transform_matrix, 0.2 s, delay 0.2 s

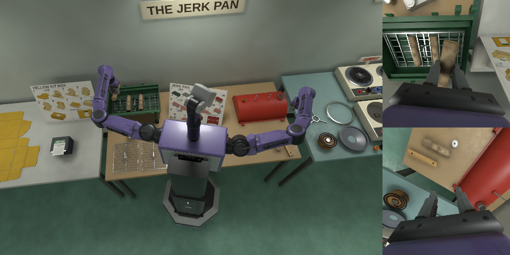R 471 -622 263, 0 1 -100, 52 85 0, 46. L 439 614 283, 0 -1 -100, -7 100 -1, 31. Base. Camera -475 -72 1591, 48 8 -88, 16 -99 0
right matrix: -0.855 0.519 -0.004 0.471 0.519 0.855 0.006 -0.622 0.007 0.003 -1.000 0.263; gripper: 0.046
left matrix: -0.998 -0.070 -0.004 0.439 -0.070 0.998 -0.006 0.614 0.004 -0.006 -1.000 0.283; gripper: 0.031
base: 0.000 0.000 0.000

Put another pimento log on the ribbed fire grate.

right matrix: -0.984 0.179 -0.003 0.435 0.179 0.984 -0.001 -0.659 0.003 -0.001 -1.000 0.202
left matrix: -0.965 -0.264 0.002 0.433 -0.264 0.965 0.002 0.648 -0.003 0.002 -1.000 0.218; gripper: 0.021
